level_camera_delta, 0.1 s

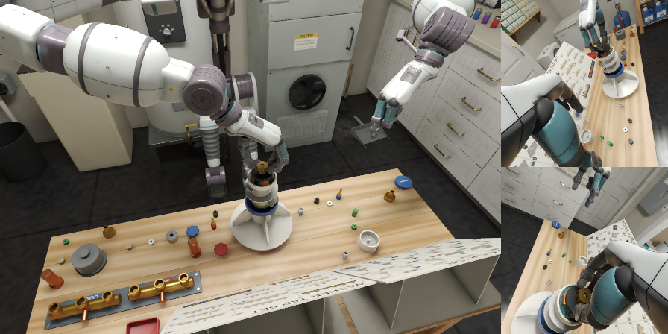R 20 545 543, 0 100 -1, 99 0 -11, 29, tips 21 33 153, 34 81 154, 9 84 155. L 359 504 651, 0 100 0, 71 0 71, 56, tips 21 -6 153, 21 -110 155, 9 -54 92. Camera 835, -1 72 70, 100 2 0

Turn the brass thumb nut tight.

R500500499501474499499t500500500i500500500m500500500 L500501500500500500499t500500500i500500500m500500500
